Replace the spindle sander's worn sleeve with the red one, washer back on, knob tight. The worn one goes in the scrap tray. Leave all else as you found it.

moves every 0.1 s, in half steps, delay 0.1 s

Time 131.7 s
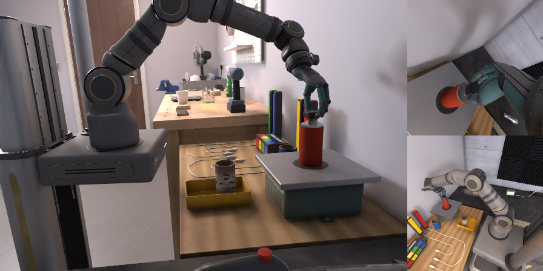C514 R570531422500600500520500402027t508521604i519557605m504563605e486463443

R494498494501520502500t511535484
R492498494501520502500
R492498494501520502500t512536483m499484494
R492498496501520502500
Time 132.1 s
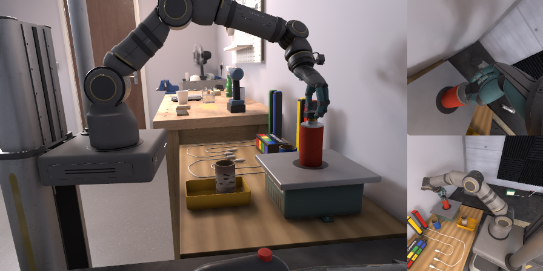C514 R570531422500600500510500401027t509521604i520557605m504563605e488465444

R497498499500496500500t513536483
hold
hold
hold
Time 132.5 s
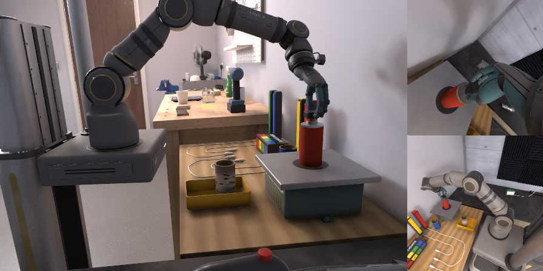C514 R570531422500600500513500401027t511521604i519557605m503563605e487465444

hold
R492496496t507521494i498488497m500491498
R488494496t500502500i500499500m500499500
Rt500499500i500501500m500501500
R490490495t500501500i500499500m500500499
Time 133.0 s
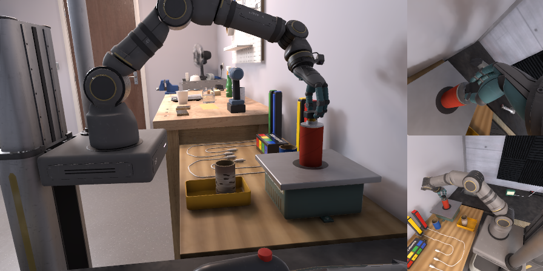C514 R570530422501600500513500401030t511519605i520558605m503564606e487464444

R492470496t499501499i500499499m500500499
R490444497t499500499i499500499m500501500
R473420496t500494499i499505499m500507500
R450408496t501487500i499513500m500512500
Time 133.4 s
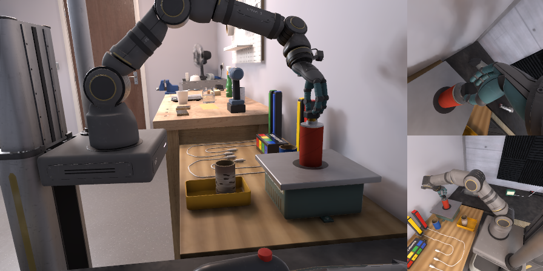C514 R568525422500600500512500401032t511518604i520559605m503565605e484461443

R419414492t501484500i499517501m500516500
R397426491t501487500i499513500m500512500
R397446489i499507500m500506500
R410462491t501497500i499503500m501500500
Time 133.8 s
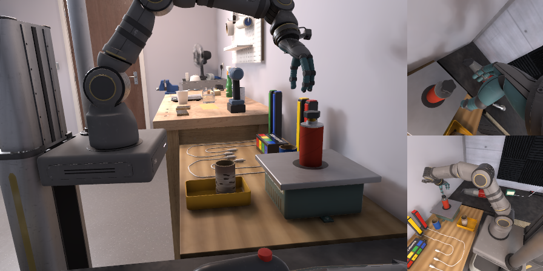C514 R556511421501600500512500401064t512502604i518577605m503581605e470451443

R441480495m500497500
hold
R491498499m500499500
hold
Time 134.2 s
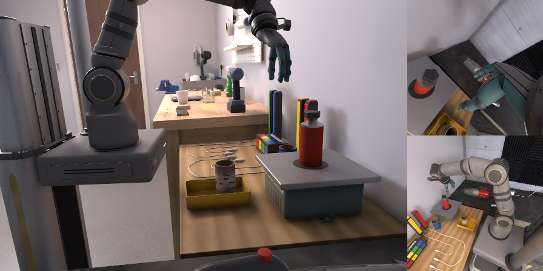C514 R546508420500600500512500401066t513500604i518579605m503579605e462448442

hold
hold
hold
hold
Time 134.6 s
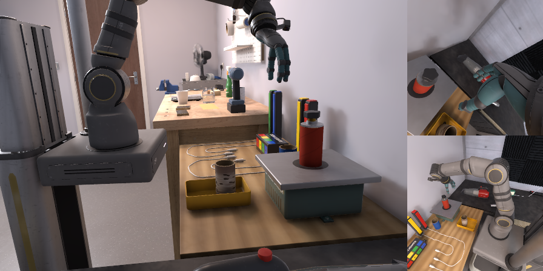C514 R546508420500600500512500401066t513500604i518579605m503579605e462448442

hold
hold
hold
hold
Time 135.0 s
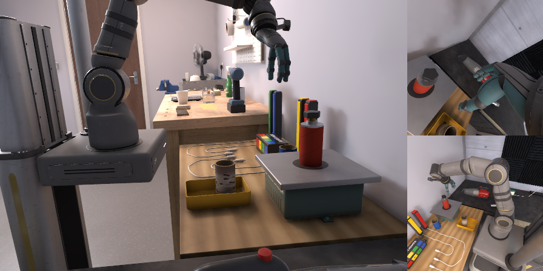C514 R546508420500600500512500401066t513500604i518579605m503579605e463448442

done
